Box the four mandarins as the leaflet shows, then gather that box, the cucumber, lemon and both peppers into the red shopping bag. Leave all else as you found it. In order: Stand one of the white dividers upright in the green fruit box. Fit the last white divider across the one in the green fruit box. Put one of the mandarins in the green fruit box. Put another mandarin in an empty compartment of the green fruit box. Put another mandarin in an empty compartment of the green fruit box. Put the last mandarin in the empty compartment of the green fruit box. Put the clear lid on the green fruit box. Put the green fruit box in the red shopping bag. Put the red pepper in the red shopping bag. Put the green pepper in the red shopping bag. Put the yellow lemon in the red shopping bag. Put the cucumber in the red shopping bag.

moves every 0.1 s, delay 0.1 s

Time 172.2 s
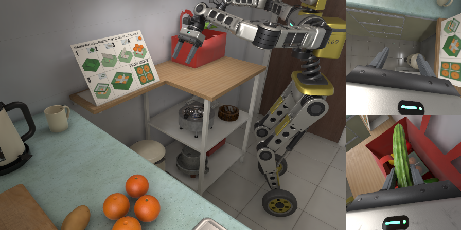C531 R553594696437572473460500592038e659559704 L508591516458584466436500577075e585558489

R497500502
hold
hold
hold
hold
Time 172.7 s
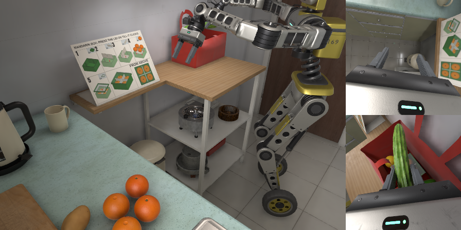C531 R552594697436572473462500592038e659559704 L508591516458584466436500577075e585558489

R500511500
R500524500
R501534500e499507501
R501539500e500506500
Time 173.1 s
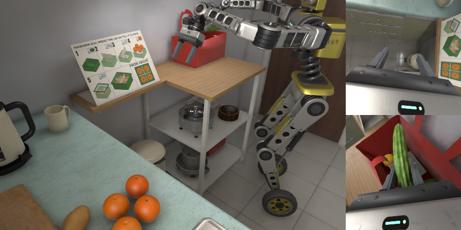C531 R552603697436572473462500592038e659561704 L508591516458584466437500577075e585558489

R501541500
R500539500
R500534500
R500530500
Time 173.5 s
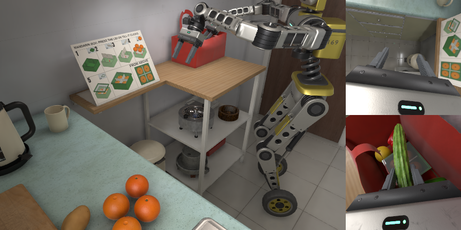C531 R552621697436572473462500592038e657566704 L508591516458584466436500577075e585558489

R500524500
R500518500
R501509500
R501503500500500500512
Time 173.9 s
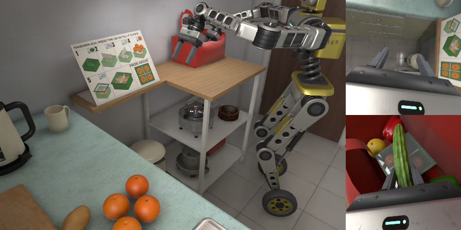C531 R552629697436572473462500592038e656569704 L508591516458584466436500577075e585558489

hold
hold
hold
hold
hold
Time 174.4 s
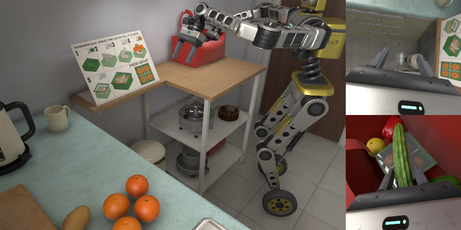C531 R552629697436572473462500592050e656569704 L508591516458584466436500577075e585558489

R500489500
R500476500
R500462500
R500453499500500500540
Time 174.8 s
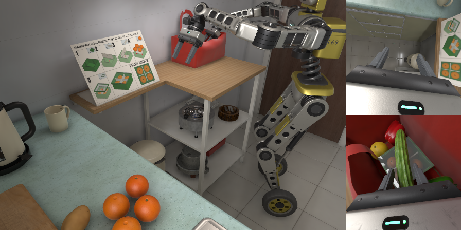C531 R552620697436572473462500592050e657566704 L508591516458584466436500577075e585558489

R502447496500500500540
R504446489500499500540e507484501
R510457472500497500520e510486501
R516471457500495500500
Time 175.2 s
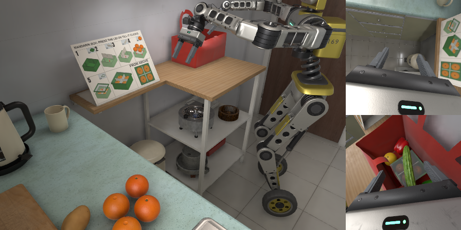C531 R554598691436572472460500592110e661559705 L508590516458584466436500577075e585558489

R520481449500494500500
R520483446499494501500
R520485444499494501500
R520486445499494500500
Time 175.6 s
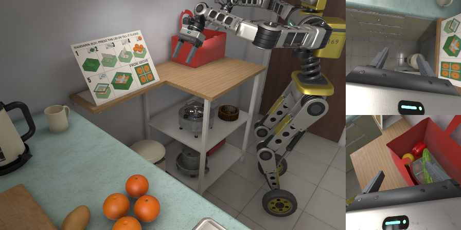C531 R563590668438571467452500588110e666558705 L508591516458584466436500577075e585558489

R519487450499494500500
R517489457500495500500
R512491468500496500500e495492498
R508494478e497494499
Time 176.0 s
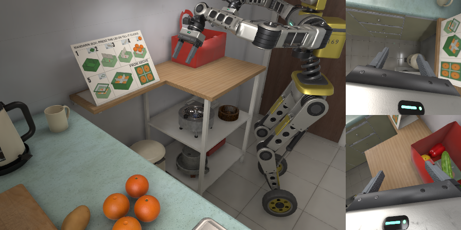C531 R570585649440571463446499584110e665556705 L508591516458584466436500577075e585558489

R504497489e498496499
R501500497
R500500500500499500500
hold
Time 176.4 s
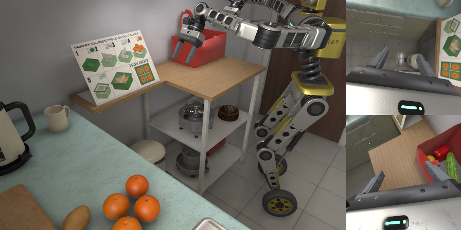C531 R571584646441571462445500584110e664555704 L508591516458584466436500577075e585558489

hold
hold
hold
hold
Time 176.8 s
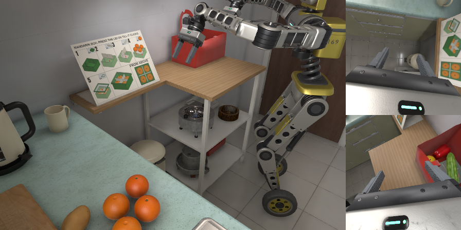C531 R571584646441571462445500584110e664555704 L508591516458584466436500577075e585558489

hold
hold
hold
hold
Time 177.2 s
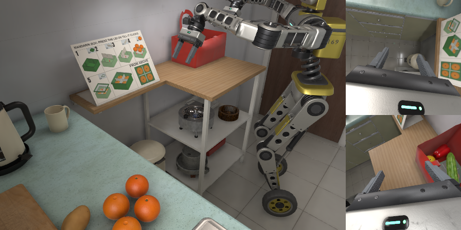C531 R571584646441571462445500584110e664555704 L508591516458584466436500577075e585558489

done
